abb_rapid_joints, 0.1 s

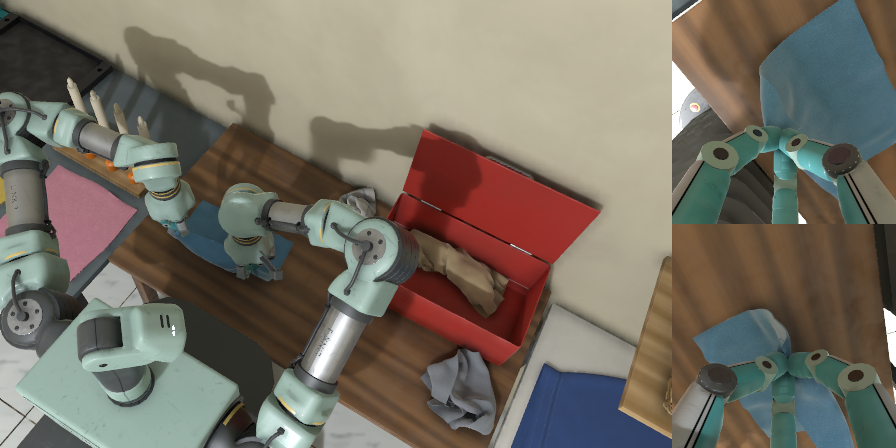R joints 125 6 -111 114 134 -75 -12, 376 29 119, 8 0 -100, -63 77 -5, 1, tips 0 -5 146, 7 7 146, -9 5 146. L joints 109 49 -88 133 -112 114 46, 362 202 146, 8 0 -100, 100 -1 8, 0, tips 0 2 148, 6 -5 148, -7 -3 144. Torso joints 244. Base. Camera -84 -304 1232, 49 18 -85, 49 -87 10
T_ROB_R: MoveAbsJ [124.9,6.0,-111.5,114.0,134.0,-74.7,-11.9], vmax, fine, tool0;
T_ROB_R: g_MoveTo 0.9;
T_ROB_R: Set_thumb [0.0,-5.1,146.3];
T_ROB_R: Set_index [6.8,7.4,145.8];
T_ROB_R: Set_middle [-9.0,4.8,146.3];
T_ROB_L: MoveAbsJ [109.5,49.1,-88.0,133.4,-111.8,113.9,46.5], vmax, fine, tool0;
T_ROB_L: g_MoveTo 0.0;
T_ROB_L: Set_thumb [0.0,2.4,147.5];
T_ROB_L: Set_index [6.2,-5.0,148.0];
T_ROB_L: Set_middle [-7.4,-2.8,144.0];
Set_torso [243.8];
Set_base [0.0,0.0,0.0];

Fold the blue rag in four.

T_ROB_R: MoveAbsJ [124.8,6.0,-111.4,113.8,134.3,-74.8,-12.1], vmax, fine, tool0;
T_ROB_R: g_MoveTo 27.9;
T_ROB_R: Set_thumb [0.0,19.0,129.3];
T_ROB_R: Set_index [-19.5,-11.9,122.0];
T_ROB_R: Set_middle [20.9,-12.1,121.5];
T_ROB_L: MoveAbsJ [109.3,49.1,-88.0,133.2,-111.4,114.0,46.4], vmax, fine, tool0;
T_ROB_L: g_MoveTo 33.6;
T_ROB_L: Set_thumb [0.0,-24.2,128.5];
T_ROB_L: Set_index [-25.8,14.7,119.3];
T_ROB_L: Set_middle [18.2,10.2,123.9];
